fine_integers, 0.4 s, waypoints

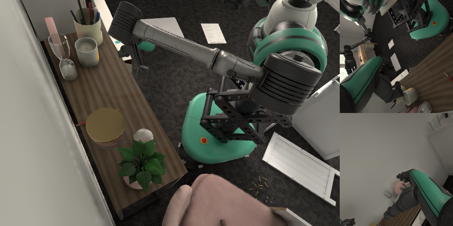R 561 -92 1108, 24 95 -19, 97 -24 4, 96, tips 15 -12 123, 21 106 124, 4 106 125, -13 107 122, -28 104 102. L 530 302 1013, 50 -18 -85, 64 74 22, 12, tips 17 -28 106, 17 -66 108, 6 -43 74, -10 -40 66, -22 -39 60. Camera 376 751 1519, -2 -50 -86, -95 -26 17
56063,-9238,110750,-15276,-12440,-13011,9600,1493,-1201,12307,2112,10563,12425,394,10631,12533,-1255,10666,12163,-2812,10436,10223,52998,30223,101256,9768,23957,351,1182,1712,-2772,10646,1736,-6595,10762,608,-4313,7436,-972,-4024,6617,-2150,-3902,5969

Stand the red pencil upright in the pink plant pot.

56024,-9222,110767,-15266,-12442,-13014,9600,1492,-1200,12307,2112,10562,12425,393,10631,12533,-1256,10666,12164,-2813,10435,10223,55666,28599,93004,4988,26842,-351,1225,1721,-2735,10569,1667,-6626,10796,604,-4315,7448,-976,-4032,6676,-2046,-3906,5976
